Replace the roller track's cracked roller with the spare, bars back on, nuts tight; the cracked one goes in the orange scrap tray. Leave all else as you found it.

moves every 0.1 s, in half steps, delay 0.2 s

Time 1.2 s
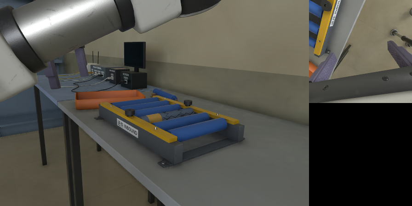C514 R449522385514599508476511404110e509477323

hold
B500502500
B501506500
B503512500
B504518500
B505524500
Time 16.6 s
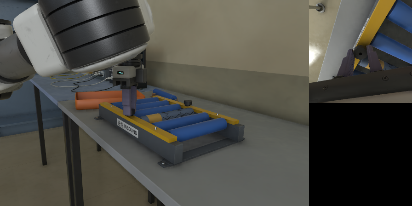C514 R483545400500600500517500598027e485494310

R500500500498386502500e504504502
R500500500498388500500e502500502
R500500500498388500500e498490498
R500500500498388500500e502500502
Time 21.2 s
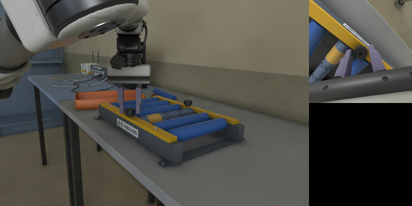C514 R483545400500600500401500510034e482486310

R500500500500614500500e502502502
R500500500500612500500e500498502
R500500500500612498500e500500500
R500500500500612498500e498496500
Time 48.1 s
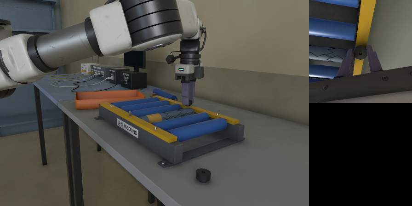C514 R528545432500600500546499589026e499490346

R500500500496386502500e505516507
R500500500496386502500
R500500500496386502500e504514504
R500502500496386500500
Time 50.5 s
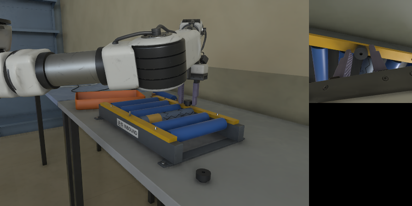C514 R528545432500600500587500451036e503506347

R500500500
hold
hold
R500500500500546500500
R500500500500590498500e496474496
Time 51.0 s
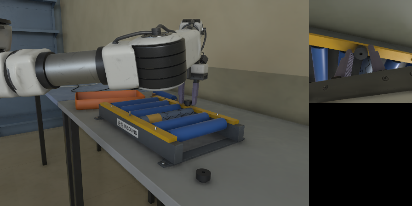C514 R528545432500600500587500451033e503506347

R500500500500610498500e493458491
R500498500500612498500e494464497
R500500500502612500500e496480498
R502500500502612498500
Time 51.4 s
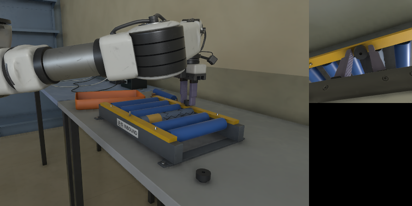C514 R528545432500600500542500409033e502501346

R500500500502612498500e496486496
R500500500500612498500
R500500500500614500500e496482500
R500500500502614500500
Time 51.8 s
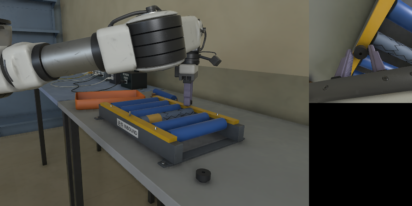C514 R528545432500600500463500407033e501498346

R500500500502612498500e496480500
R500500498500612498500
R500498500500612500500
R500500500502612500500
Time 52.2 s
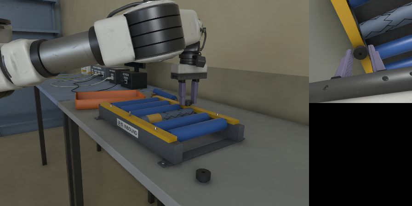C514 R528545432501600500406501465033e500494346

R500500500500612498500
R500500498500612498500e496482502
R500500500502612498500
R502500500502612498500e494476503
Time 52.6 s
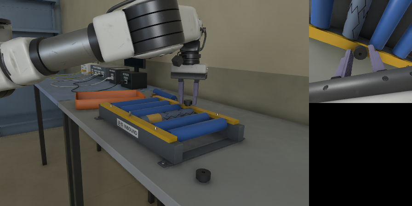C514 R528545432500600500410501544033e500493346

R500500500502612500500
R500498500502612500500e492474503
R500500500502612500500
R500500500500612498500
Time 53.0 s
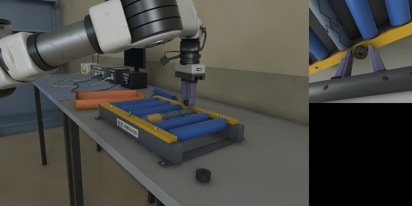C514 R528545432500600500471500596033e499488346

R500500500500612498500e504512498
R500500500502612498500
R502502500502614500500
R500498500500614500500e494480503
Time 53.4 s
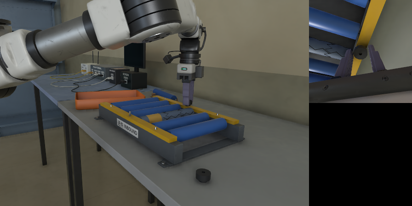C514 R528545432500600500550500586033e498486346

R500498500500612498500
R500500500500604498488e490474503
R500500500502568498500
R500500500500520500500
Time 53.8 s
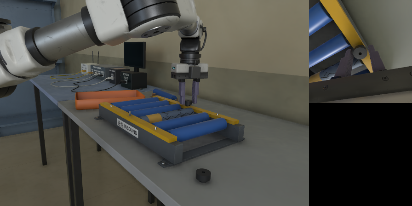C514 R528545432500600500597500522033e497484347

R500500500500460500500
R502500500500414502500e508520497
R500500500500392502500
R500500500498388502500e508526497
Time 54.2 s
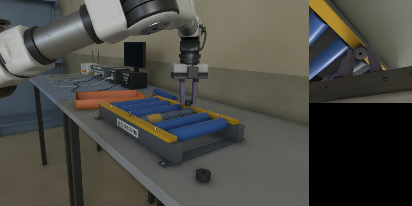C514 R528545432500600500597500523027e497482347

R500500500498386502500
R500500500498388502500e506520499
R500500500498388502500
R500500500498388502500e506518503
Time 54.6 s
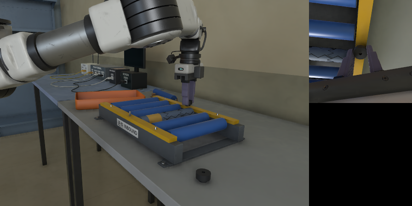C514 R528545432500600500550499587027e499488346

R500500500498388502500
R500500500496388502500e505518507
R500500500496386502500
R500500500498386500500e504514502
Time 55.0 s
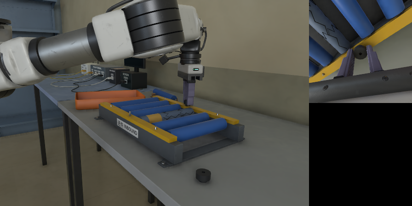C514 R528545432500600501471499596027e500492345

R500502500498388500500
R500502500498388500500e504512504
R500502500498388500500
R500502500498388502500e502512500
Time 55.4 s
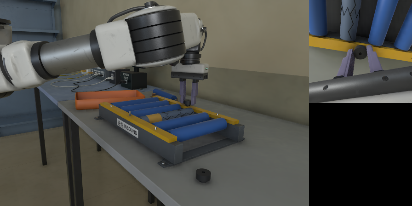C514 R528545432500600500410500544027e501496346

R500502500498388502500
R500502500498388502500
R500502500498388502500e502510502
R500502500498386502500
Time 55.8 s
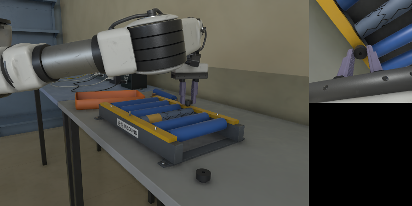C514 R528545432500600501407500464027e501499346

R500502500496386502500
R500502500496388502500e502510504
R500502500498388502500
R500502500498388502500e502508504
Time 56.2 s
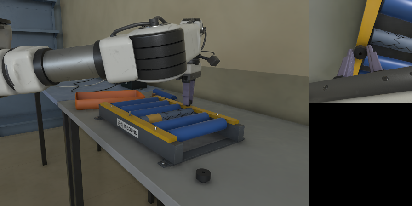C514 R528545432500600501463501407027e502502346

R500502500498388502500
R500502500498388502500e501502506
R500502500498386500500
R500502500498394500510
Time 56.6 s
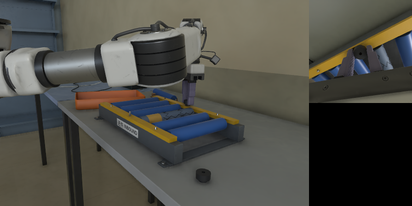C514 R528545432500600501542501409027e502505346

R500502500498432500507
R500502500498472500500
hold
hold
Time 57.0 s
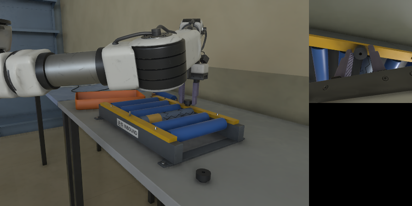C514 R528545431500600500587500450037e503506347

hold
hold
hold
R500500500500546500500e498488498
R500500500500590498500
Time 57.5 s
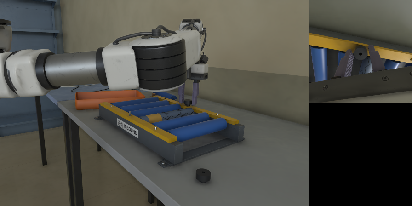C514 R528545432500600500587500451034e503506347

R500498500500610498500e498490498
R500500500502612498500
R500500500502614498500e498490496
R500500500502612500500
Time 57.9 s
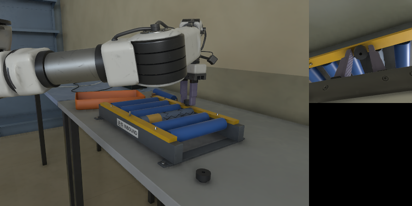C514 R528545432500600500542500409034e502504347

R500500500500612500500e498486500
R500500500500612500500
R500498500500612498500e498486500
R500500500500612498500
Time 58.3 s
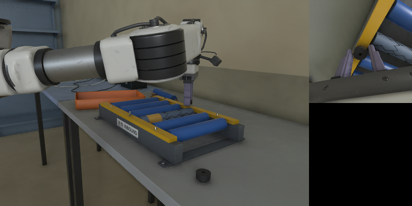C514 R528545431500600500462500407034e502503346

R500500500500612498500e496482498
R500500502502612498500
R500498500502612498500e498486500
R500500500502612500500
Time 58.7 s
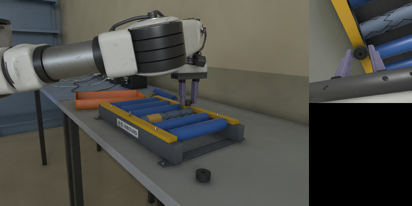C514 R528545432500600500407500464034e502500346

R500500500500614500500e496482500
R500502500500614500500
R500500500500612498500e496482500
R502500500502612498500
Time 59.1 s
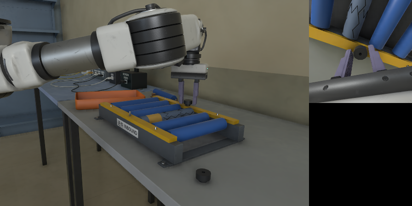C514 R528545432500600500411500545034e501497346

R502498498502612498500e494480495
R500500500502612500500
R500500500500612500500e494476501
R500500500500612498500
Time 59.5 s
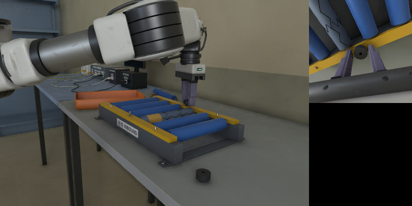C514 R528545432500600500471500596034e500493346

R500498500500612498500e492476499
R500500500502612498500
R500500500502612498500e492476501
R500500500502612500500
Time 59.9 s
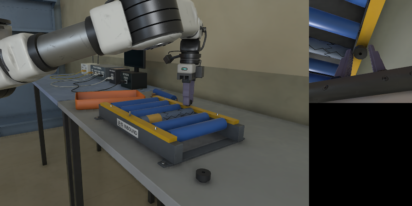C514 R528545432500600500551500586034e499489346

R500498500502612500500e492472503
R500500500500606498488
R500500500500568498500
R500500500500520500500
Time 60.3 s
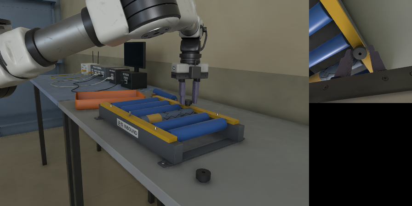C514 R528545432500600500597500522034e497484347

R500500500500460502500
R500500500500414502500e506518499
R502500500500392500500
R502498500498388502500e506522497
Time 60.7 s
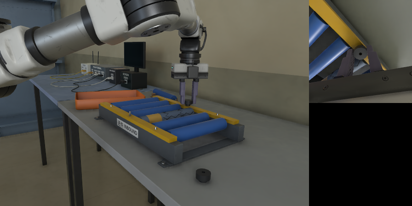C514 R528545432500600500597500523027e497483347

R500498500498386502500
R500498500500386502500e506522497
R500498500498386502500
R500498500498388502500e506520503
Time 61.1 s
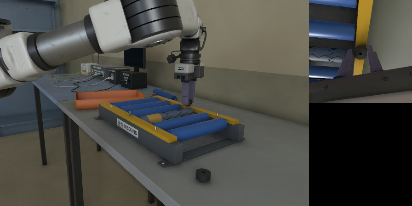C514 R528545432500600500550500587027e499488346

R500498500498388502500
R500498500498388502500e504516500
R500498500498388502500
R500498500498388500500e504514502
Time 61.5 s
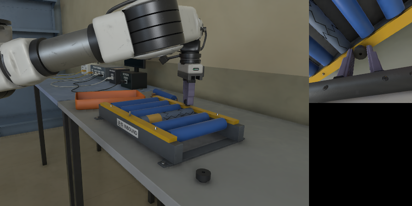C514 R528545432500600501471499596027e500493346

R500498500498388500500
R500498500498386500500e504512504
R500498500498386500500
R500498500498388500500e503510506
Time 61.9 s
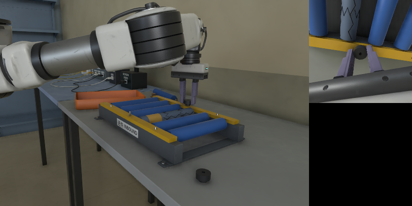C514 R528545432500600500410500544027e501497346

R500498500498388502500
R500498500498388502500e502510502
R500498500498388502500
R500496500498388502500e502506504
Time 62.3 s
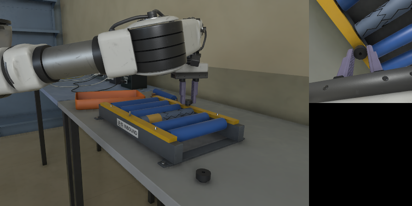C514 R528545432500600500407500464027e502500346

R500496500498388502500
R500496500498386502500e502508504
R500496500498386502500
R500496500498388502500e502506504
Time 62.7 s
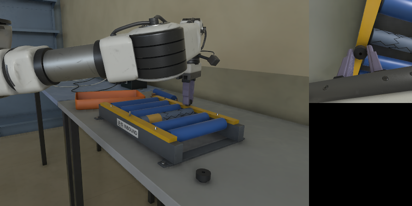C514 R528545432500600500462500407027e502502346

R500496500498388502500
R500496500498388500500e498486500
R500496500498388500500e496474500
R500496500498394500500
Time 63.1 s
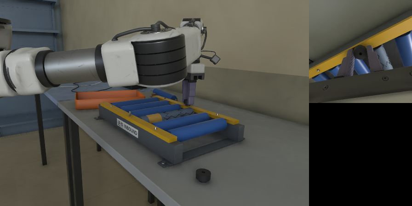C514 R528545432500600500543500409027e502504347

R500496500498432500500e500496502
hold
R500496500500496500500
hold
